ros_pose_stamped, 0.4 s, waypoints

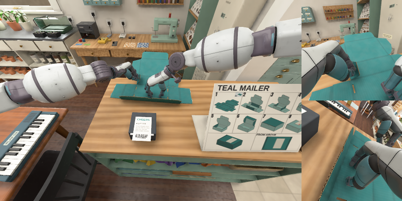R 693 -14 24, 0 -5 -100, 16 99 -5, 37, tips 22 29 153, 30 87 155, 5 87 154. L 797 118 71, 21 -49 -85, -96 4 -26, 0, tips 19 -54 152, 27 -65 155, 6 -60 153. Base. Head 2 49. Camera 206 2 520, 66 2 -75, 3 -100 0
right_pose: {position: {x: 0.6931, y: -0.0135, z: 0.0244}, orientation: {x: 0.078, y: 0.997, z: -0.023, w: 0.001}}
right_gripper: {position: 0.0373}
right_thumb: {thumb_x: 0.0219, thumb_y: 0.0292, thumb_z: 0.1530}
right_index: {index_x: 0.0296, index_y: 0.0869, index_z: 0.1545}
right_middle: {middle_x: 0.0054, middle_y: 0.0869, middle_z: 0.1543}
left_pose: {position: {x: 0.7975, y: 0.1180, z: 0.0715}, orientation: {x: 0.640, y: -0.716, z: 0.263, w: 0.088}}
left_gripper: {position: 0.0000}
left_thumb: {thumb_x: 0.0194, thumb_y: -0.0538, thumb_z: 0.1517}
left_index: {index_x: 0.0274, index_y: -0.0646, index_z: 0.1548}
left_middle: {middle_x: 0.0058, middle_y: -0.0605, middle_z: 0.1528}
base: {forward: 0.0000, left: 0.0000, turn_left: 0.000}
head: {pan: 0.031, tilt: 0.850}

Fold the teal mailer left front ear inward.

right_pose: {position: {x: 0.6924, y: -0.0153, z: 0.0014}, orientation: {x: 0.077, y: 0.996, z: -0.046, w: 0.000}}
right_gripper: {position: 0.0477}
right_thumb: {thumb_x: 0.0220, thumb_y: 0.0294, thumb_z: 0.1530}
right_index: {index_x: 0.0306, index_y: 0.1076, index_z: 0.1566}
left_pose: {position: {x: 0.7996, y: 0.1577, z: 0.0708}, orientation: {x: 0.639, y: -0.700, z: 0.266, w: 0.175}}
left_gripper: {position: 0.0005}
left_thumb: {thumb_x: 0.0256, thumb_y: -0.0830, thumb_z: 0.1377}
left_index: {index_x: 0.0290, index_y: -0.0417, index_z: 0.1435}
left_middle: {middle_x: 0.0063, middle_y: -0.0528, middle_z: 0.1489}
head: {pan: 0.033, tilt: 0.849}
